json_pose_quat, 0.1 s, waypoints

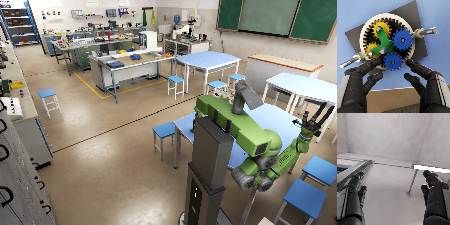R 325 -238 763, -9 -8 99, -99 -8 -9, 126, tips 18 -74 147, 18 74 147, -18 74 147, -18 -74 147. L 224 675 60, 1 0 -100, -10 -100 0, 51, tips 18 34 147, 18 -34 146, -18 -33 147, -18 33 146. Base. Camera -676 -690 1233, 33 79 -51, 92 -39 0
{"right": {"position": [0.325, -0.238, 0.763], "rotation": [0.676, -0.003, -0.060, 0.734], "gripper": 0.126, "thumb": [0.018, -0.074, 0.147], "index": [0.018, 0.074, 0.147], "middle": [-0.018, 0.074, 0.147], "ring": [-0.018, -0.074, 0.147]}, "left": {"position": [0.224, 0.675, 0.060], "rotation": [0.002, -0.999, 0.049, -0.004], "gripper": 0.051, "thumb": [0.018, 0.034, 0.147], "index": [0.018, -0.034, 0.146], "middle": [-0.018, -0.033, 0.147], "ring": [-0.018, 0.033, 0.146]}, "base": [0.000, 0.000, 0.000]}

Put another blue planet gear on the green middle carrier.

{"right": {"position": [0.325, -0.239, 0.763]}, "left": {"position": [0.224, 0.675, 0.090], "rotation": [0.004, -0.999, 0.054, -0.001], "thumb": [0.018, 0.032, 0.147], "index": [0.018, -0.033, 0.146], "ring": [-0.018, 0.033, 0.147]}}
